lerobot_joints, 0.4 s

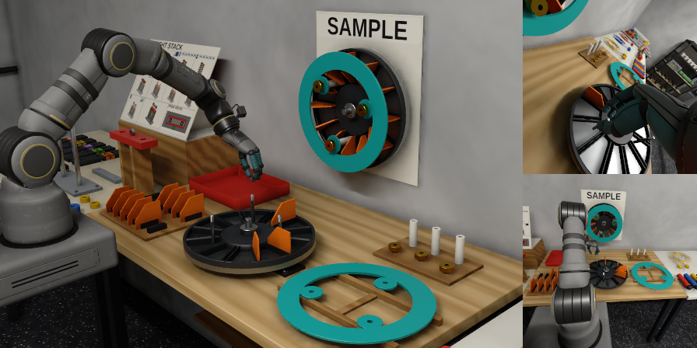R joints -1 42 9 81 -48 67 128, 567 -48 945, 14 -1 -99, -7 -100 0, 16, tips 13 25 104, 18 54 105, 4 53 105. Torso joints 575. Base. Camera -351 -1185 1430, 61 73 -31, 76 -65 -4
{"j1.pos": -1.0, "j2.pos": 42.2, "j3.pos": 8.8, "j4.pos": 80.9, "j5.pos": -48.4, "j6.pos": 67.4, "j7.pos": 128.1, "grip.pos": 20, "thumb_x.pos": 13.1, "thumb_y.pos": 25.2, "thumb_z.pos": 104.2, "index_x.pos": 18.1, "index_y.pos": 53.9, "index_z.pos": 105.4, "middle_x.pos": 3.9, "middle_y.pos": 53.4, "middle_z.pos": 105.3, "t1.pos": 575.5, "forward.pos": 0.0, "left.pos": 0.0, "turn_left.pos": 0.0}

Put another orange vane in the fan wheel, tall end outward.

{"j1.pos": -11.5, "j2.pos": 39.0, "j3.pos": 11.9, "j4.pos": 87.1, "j5.pos": -46.8, "j6.pos": 72.6, "j7.pos": 138.7, "grip.pos": 21, "thumb_x.pos": 13.0, "thumb_y.pos": 25.1, "thumb_z.pos": 104.1, "index_x.pos": 18.0, "index_y.pos": 54.0, "index_z.pos": 105.4, "middle_x.pos": 3.9, "middle_y.pos": 53.5, "middle_z.pos": 105.3, "t1.pos": 575.4, "forward.pos": -0.2, "left.pos": -0.1, "turn_left.pos": 0.0}
